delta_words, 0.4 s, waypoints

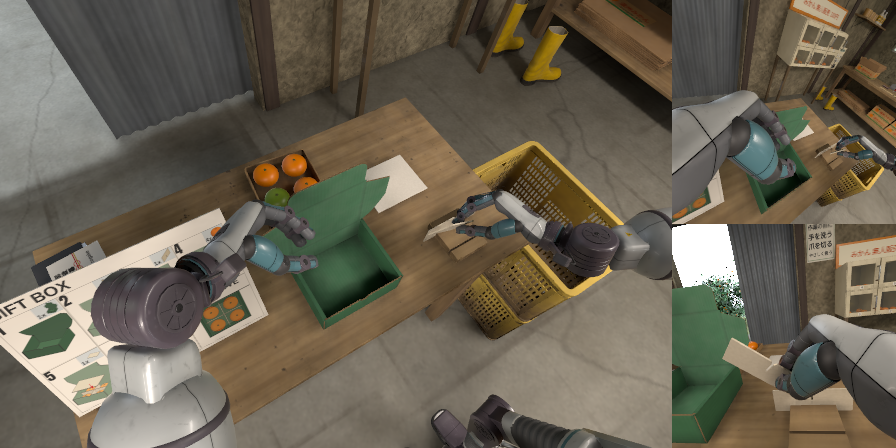R 328 773 440, -74 67 5, -27 -36 89, 0, tips 21 48 153, 29 65 154, 6 66 154. L -24 551 265, 74 66 10, 22 -9 -97, 26, tips 21 -34 154, 30 -81 155, 6 -81 154. Base. Camera 910, 4 87 49, 100 -5 0

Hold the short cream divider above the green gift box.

R left 100 up 48 near 58 tipnear 5 cw 5 tipleft 25 open 1t502520493i500487495m500494497 L right 38 down 27 away 14 tipaway 8 cw 12 tipright 21 close 1t500500500i500500500m500500500 B500500500
